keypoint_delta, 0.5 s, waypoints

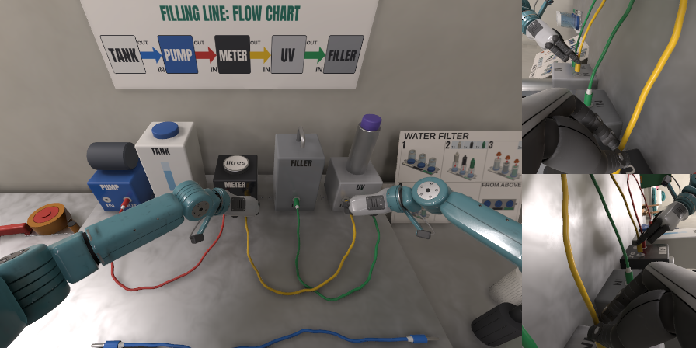R 264 532 462, -3 78 62, -100 0 -5, 0, tips 20 38 125, 17 56 127, 7 45 63. L -44 535 462, -1 77 63, -100 0 -2, 0, tips 19 -38 125, 19 -57 127, 7 -45 63. Base. Head 0 41. Camera 601, 0 65 76, 100 0 0

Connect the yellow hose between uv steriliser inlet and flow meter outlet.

R502500515506497503497497503t498524490i503475489m500499500 L498501515498497502498497502t499477491i502524490m500500500 B500500500 E503501
